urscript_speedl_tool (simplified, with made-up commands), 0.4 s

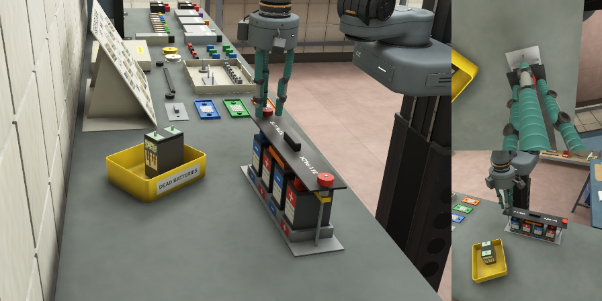R 106 409 1037, 0 100 0, 71 0 71, 36. Camera 561, 2 45 90, 100 -4 0

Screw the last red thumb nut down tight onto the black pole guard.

speedl(in_tool([-0.001, -0.001, 0.000, 0.00, 0.00, -2.09]), a=5)
rq_move(184)
